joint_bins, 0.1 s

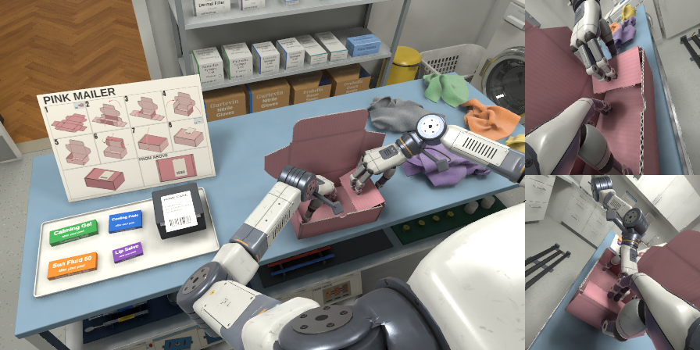R joints 37 43 -47 84 100 -64 -70, 522 -172 67, 2 22 -98, 10 97 22, 38, tips 15 22 124, 24 74 125, 6 77 125, -10 40 66, -22 39 59. L joints 40 17 -61 82 47 -52 -9, 537 -41 15, 3 -2 -100, -50 86 -3, 96, tips 15 13 122, 24 -106 124, 6 -107 125, -10 -40 66, -21 -39 59. Torso joints 821. Base. Camera -1 325 833, 64 -23 -74, -33 -94 1

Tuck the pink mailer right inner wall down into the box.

127 128 128 127 128 128 127 52 128 128 128 128 127 128 128 128 128 128 128 128 129 128 127 128 128 128 128 128 128 128 238 128 128 128 128 128 128 128 128 128 128 128 128 128 128 128 128 128 128 128
